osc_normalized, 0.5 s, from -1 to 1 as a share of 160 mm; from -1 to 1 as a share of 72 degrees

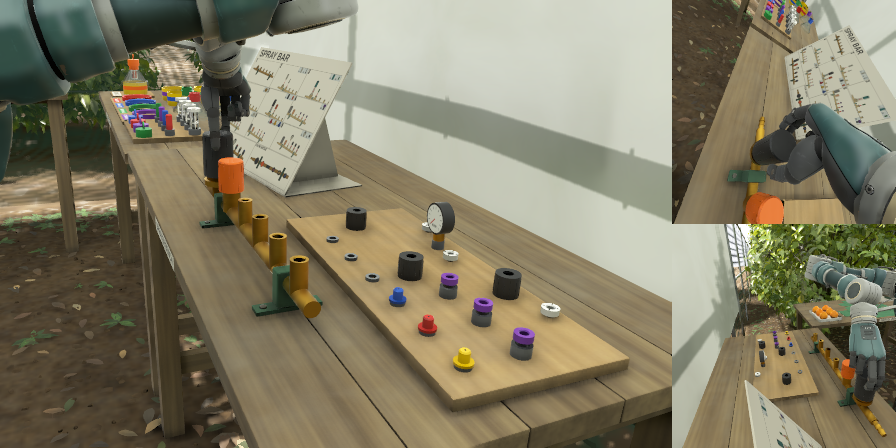R 432 178 146, 0 -1 -100, 43 90 -1, 60, tips 15 9 124, 24 84 125, 6 84 126, -10 41 66, -22 40 59. Base. Camera 94 -815 369, 48 81 -34, 87 -49 4

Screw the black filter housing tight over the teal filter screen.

[-0.004, 0.001, 0.002, 0.001, 0.001, -0.007, -0.05, -0.001, 0.037, 0.000, 0.000, -0.038, 0.000, 0.000, -0.034, 0.000, 0.000, 0.000, 0.000, 0.000, 0.000, 0.000, 0.000, 0.000, 0.000]
